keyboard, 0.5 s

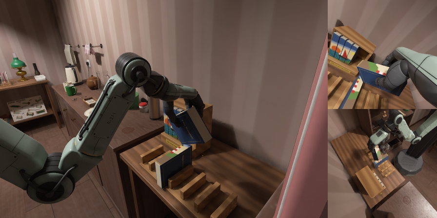R 52 278 535, 19 98 11, 80 -22 56, 29, tips 21 32 148, 26 81 150, 5 80 150, -16 79 145. Camera 525, -2 40 91, 100 6 0

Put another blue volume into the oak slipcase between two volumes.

> a29 f3 w41 k7 q27 l12 x14 thumb -1 0 0 index 0 -1 0
